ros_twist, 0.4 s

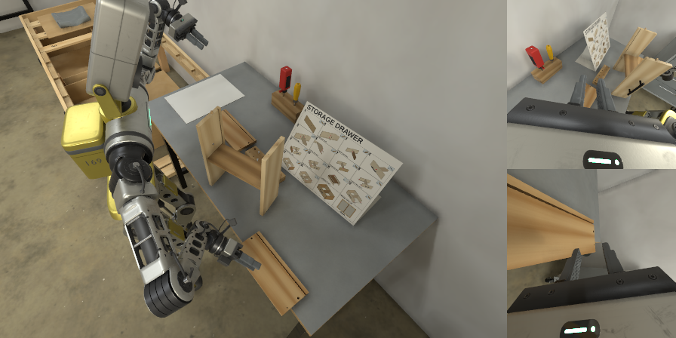R 322 -428 83, 70 -60 -39, 26 -30 92, 40. L 341 349 411, 62 -64 -46, -72 -69 0, 20. Base. Camera 239 -709 1001, 17 57 -80, 96 -28 0

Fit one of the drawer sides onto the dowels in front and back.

right_twist: {linear: {x: -0.109, y: 0.021, z: -0.130}, angular: {x: -0.46, y: -0.62, z: 0.77}}
right_gripper: {position: 0.040}
left_twist: {linear: {x: 0.000, y: 0.000, z: 0.000}, angular: {x: 0.00, y: 0.00, z: 0.00}}
left_gripper: {position: 0.020}
cmd_vel: {linear: {x: 0.000, y: 0.000}, angular: {z: 0.000}}
